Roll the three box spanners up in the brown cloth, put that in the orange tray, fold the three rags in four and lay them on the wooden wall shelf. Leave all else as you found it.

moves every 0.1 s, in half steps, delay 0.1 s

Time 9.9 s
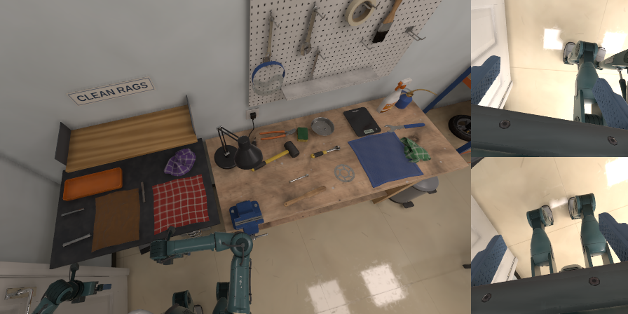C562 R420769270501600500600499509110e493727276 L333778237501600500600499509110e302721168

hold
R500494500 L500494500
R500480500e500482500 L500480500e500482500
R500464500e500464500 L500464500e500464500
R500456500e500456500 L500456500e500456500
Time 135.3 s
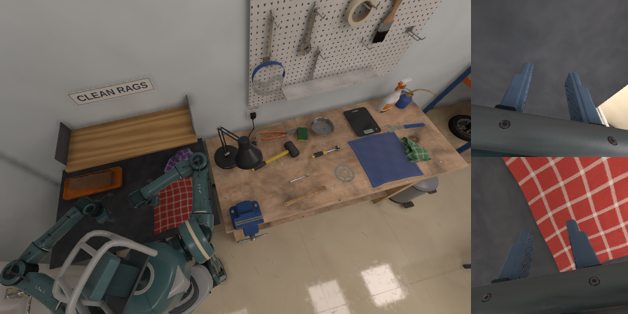C562 R381777335494597525600507499040e448722361 L325786317501600500564499423040e287725252

hold
hold
B499501496
B496503485
B492505470
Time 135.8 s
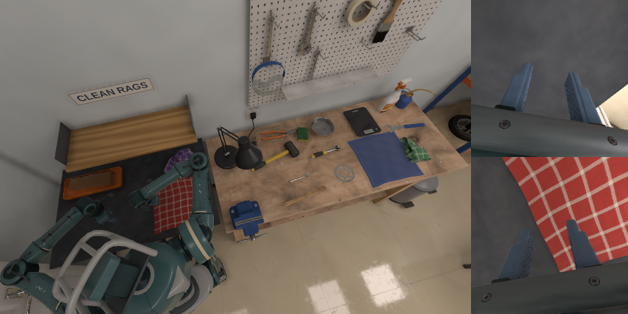C562 R382777335494597525600507499040e449722360 L325787317501600500563499422040e287725252

B488508455
B485510444
B483512436
B483513431
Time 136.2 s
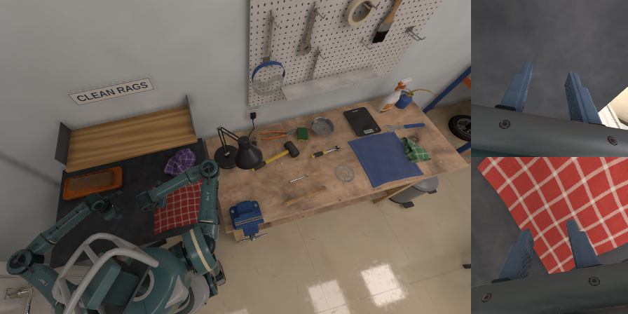C562 R393777332497597525599507486040e463722349 L335787322501600499553499415040e289725262

B483513430
B483512434
B485511443
B488509453
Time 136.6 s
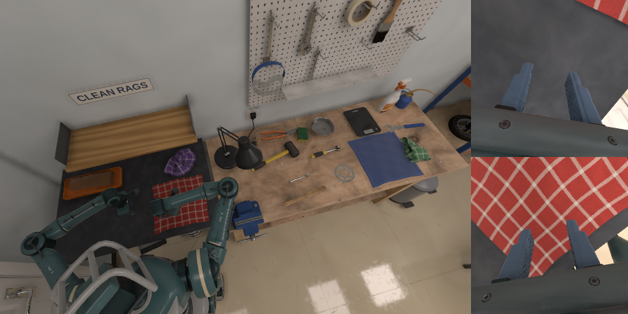C562 R412777325502597526594507466040e484722327 L353787327501600499534499406040e296725278

B492506467
B496503482
hold
hold
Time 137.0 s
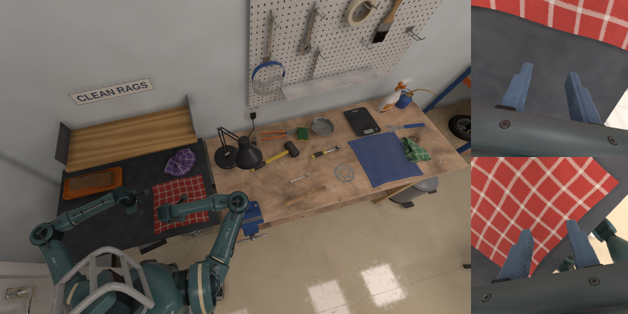C562 R420777319505597525590507456040e492722314 L362787328500600499524499403040e300725286

hold
hold
hold
R500496500 L500496500
R500482500e500482500 L500482500e500482500
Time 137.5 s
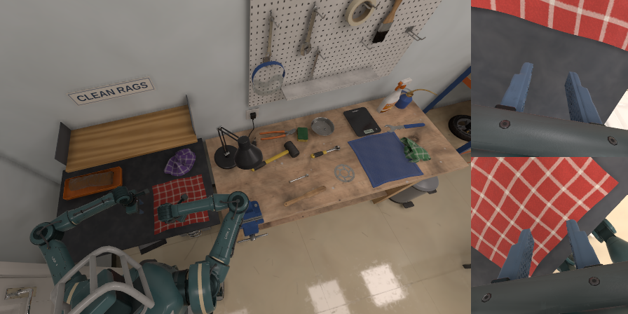C562 R420777320505597525590507456040e492722314 L362787328501600499524499403040e300725286

R500466500e500464500 L500464500e500464500
R500456500e500456500 L500454500e500456500
R500454500e500458500 L500456500e500458500
R500460500e500460500 L500462500e500460500
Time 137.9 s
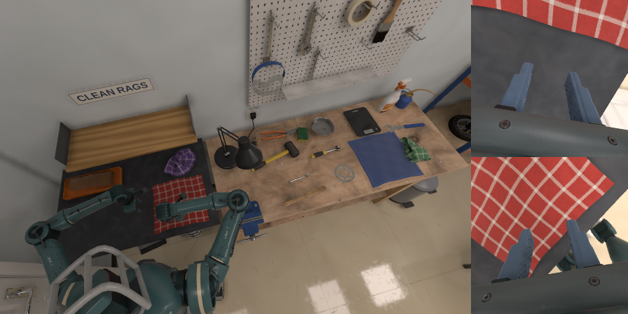C562 R420769320505597525590507456040e492713314 L362778328501600499524499403040e300716286

R500476500e500470500 L500476500e500470500
R500492500 L500492500
hold
hold
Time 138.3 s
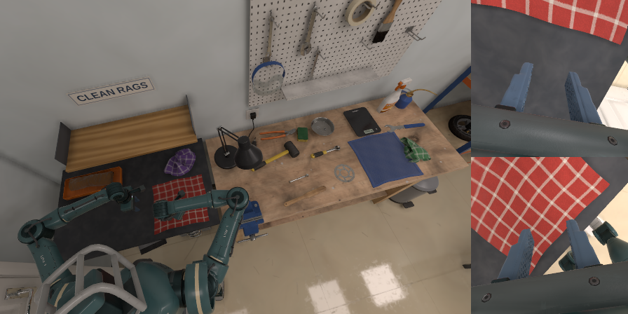C562 R420764320505597525590507456040e492710314 L362774328501600499524499403040e300712286

hold
R505504505500504502500 L502502500
R509512513498510501500 L505510503
R517522523495518503500 L509520504
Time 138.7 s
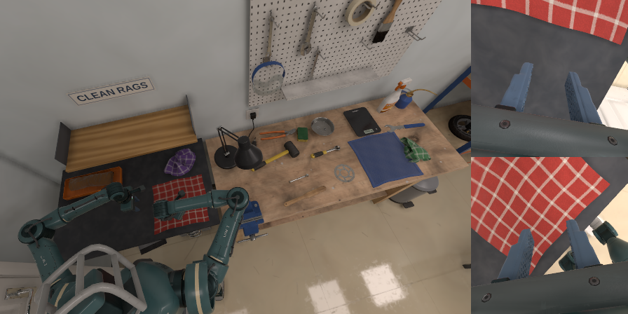C562 R421764320505597525589507455040e493710314 L362774328501600499524499403040e300713286

R521530530492524506500 L513528505
R527536533492528508500 L515532506
R528538536492530506500 L515532508
R528538538492530506500 L515532508
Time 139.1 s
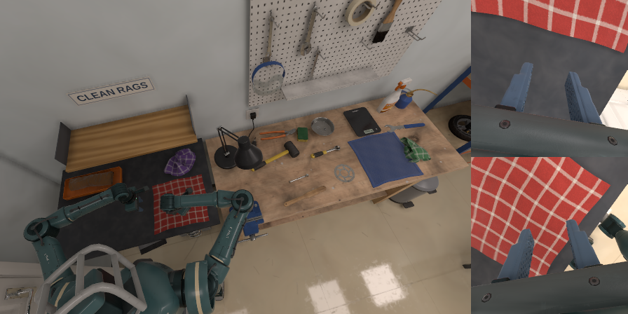C562 R425771326505598519580508440040e497715312 L365780329501600499524499403040e302715288

R526538537492530508500 L515532506502500500500
R526536535494530509500 L517532506
R528536536492530506500 L517532506
R528538538492530506500 L516532508
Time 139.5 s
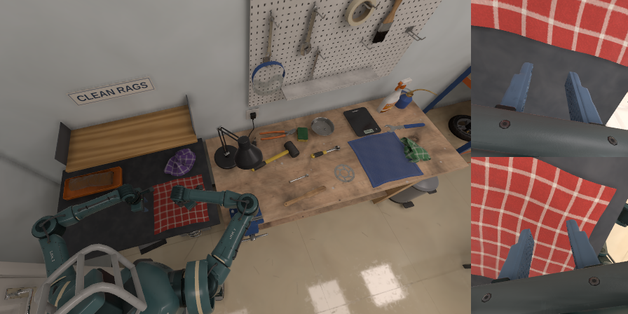C562 R431779334503599513564508423040e502720310 L368787331500600500524500403040e305719290

R526538537492530506500 L515534508
R524542537492530506500 L515532508
R520548536493528504500 L515532506
R514558534493528502500 L517532506e520510511
